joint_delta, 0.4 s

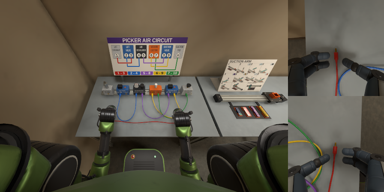R joints -6 -24 140 -16 -77 166, 356 -279 68, 0 -40 -92, -99 -15 7, 27, tips 0 -22 130, 12 22 131, -12 21 131. L joints -6 -20 137 -16 -79 166, 379 274 69, 0 40 -92, 99 -16 -7, 27, tips 0 22 130, 12 -22 130, -12 -22 130. Torso joints 629. Base. Head 0 56. Camera 103 -1 773, 56 0 -83, 0 -100 0

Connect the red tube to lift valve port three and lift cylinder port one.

R501486459491550522500t500500499i500501500m500500500 L496482462491552525499t500500500i500499500m500500500
